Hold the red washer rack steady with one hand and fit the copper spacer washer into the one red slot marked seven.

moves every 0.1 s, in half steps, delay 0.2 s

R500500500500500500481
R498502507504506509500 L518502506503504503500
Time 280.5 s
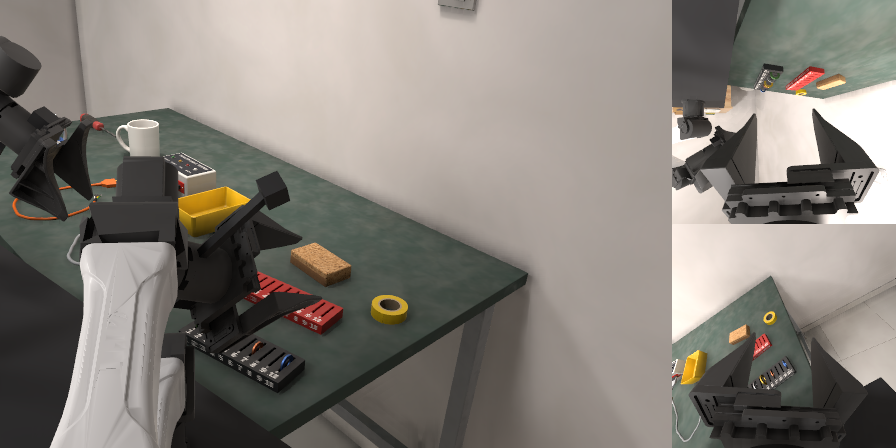C526 R499586396564550557531552420075 L411597454581558492509502600075

R494504516510514522469 L546506517508508506500
R486512533520530544500 L586514529514516513500
R477522547532546568481 L629522543519526518500
R468534560541564586500 L658534550523534523500
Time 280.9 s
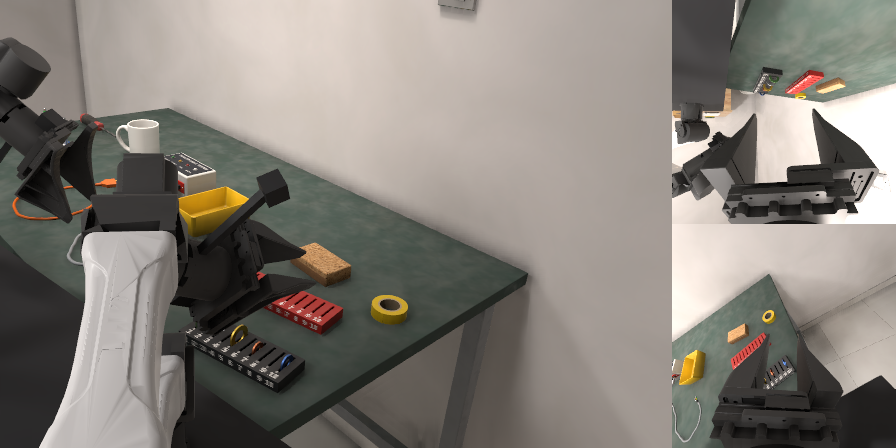C526 R499587396564553555527551418038 L413599456578562492509502600075

R461544566548578597500 L669546553522540527500
R455554572550588599500 L669558555520544528500
R451564575546594598500 L661570555516546531500
R449570573541600595500 L648584554513548534500
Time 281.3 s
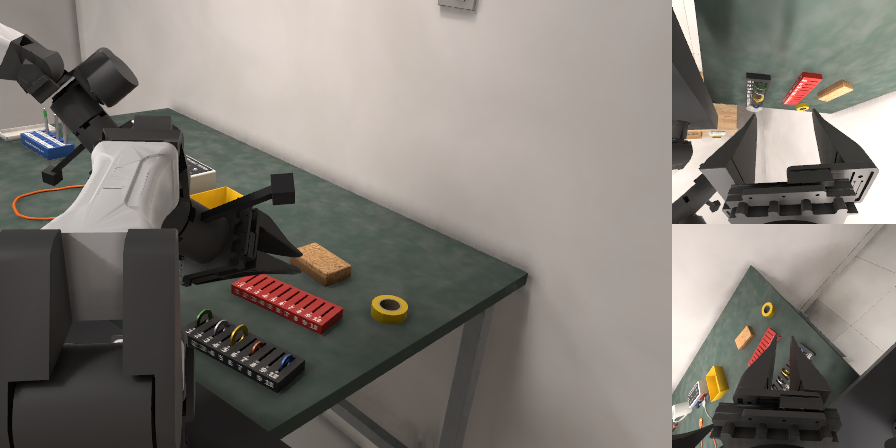C526 R495591405557571542479562424018 L439605465566574489522495597075

R449574573538604591500 L638594553509548535500
R446578570533608587500 L611602546505546536500
R445580566527612582500 L576604532502540532500
R446582562520616577500 L538596517499532529500
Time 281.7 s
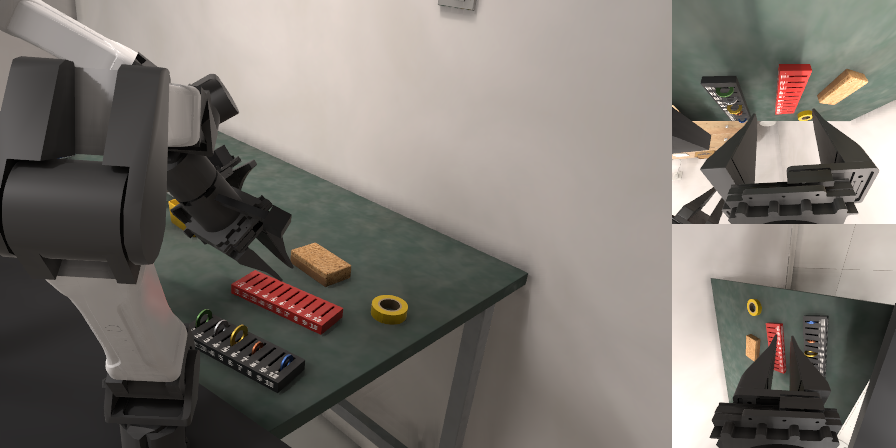C526 R491600415543586529427552455018 L466617474554582482541493591075

R447584559515620573500 L506580507
R448588555509624568500 L492556500
R449588550506624563500 L489532497498510507500
R455582543502614555500
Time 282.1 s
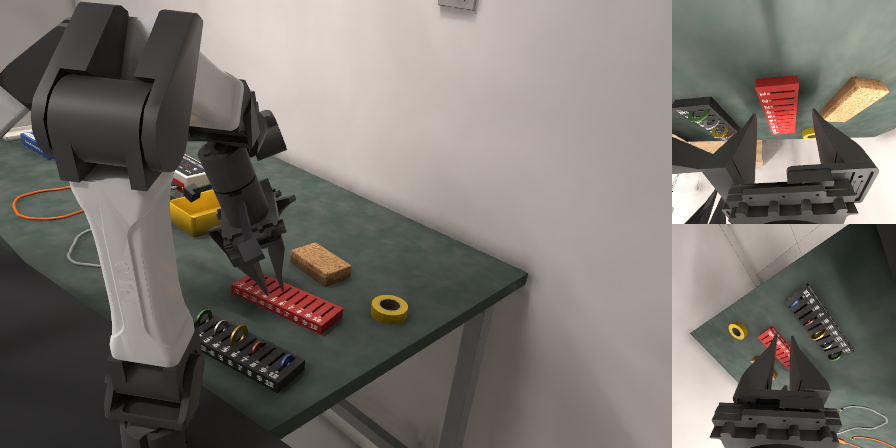C526 R487611422527595517404528497018 L473628477544587477551497586075

R463572534501598545500
R471558524500572533500
R477544516501546520500
R482528511
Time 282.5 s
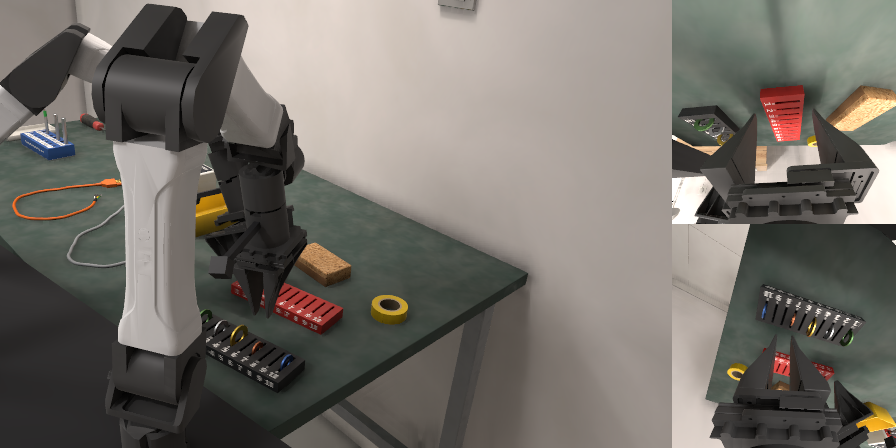C526 R482624426507600504413504549018 L471631477541588476553499585075

hold
hold
hold
R498506507 L504504499
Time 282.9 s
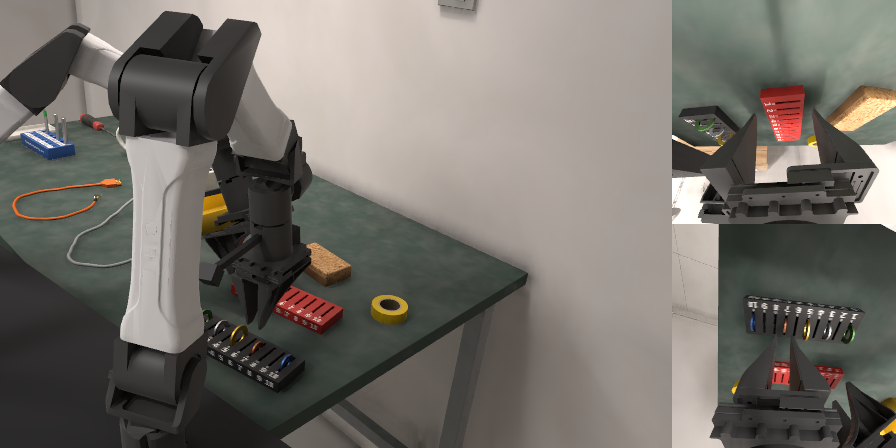C526 R480627427504600504418501557018 L471631477541588476553499585075

R503518510501502504500 L505518495
R507532513502500506500 L505536495498504499500
R505542513 L505548497
R505548511503498505500 L507550502
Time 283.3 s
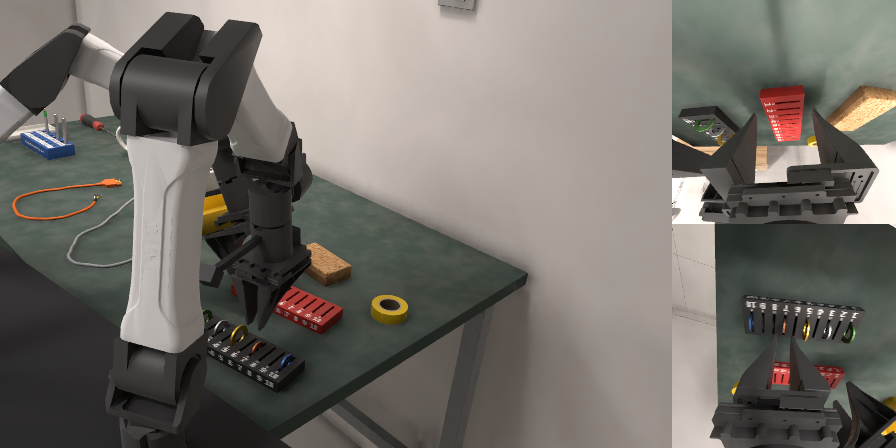C526 R480629427503600503419500558018 L471633477540588476554499584075

R502546508 L507542502
R502542508 L509532502
R503532510 L508524500
R503524510 L508516500
